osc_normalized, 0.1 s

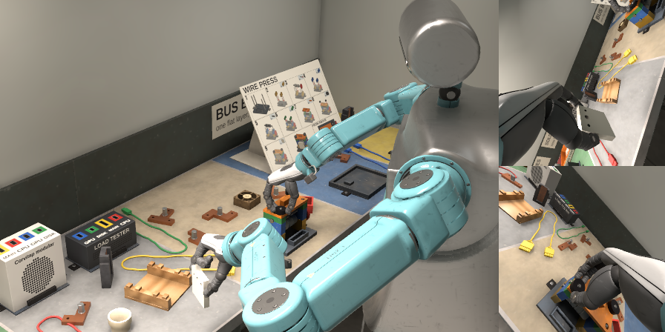R 407 -287 125, 0 0 -100, 98 -19 0, 23, tips 13 28 124, 24 65 125, 6 66 125. L 458 152 192, 43 9 -90, -68 68 -26, 37, tips 15 -11 124, 15 -82 125, 6 -45 63. Base. Camera 33 1207 1002, 26 -86 -44, -95 -30 1

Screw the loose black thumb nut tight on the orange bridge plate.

[0.000, 0.000, 0.000, -0.003, -0.003, -0.198, 0.84, 0.007, 0.013, -0.002, 0.000, 0.000, 0.000, -0.002, -0.008, -0.002, 0.000, 0.000, 0.000, 0.000, 0.000, 0.000, 0.54, 0.000, 0.000, 0.000, 0.000, 0.000, 0.000, 0.000, 0.000, 0.000, 0.000, 0.000, 0.000]
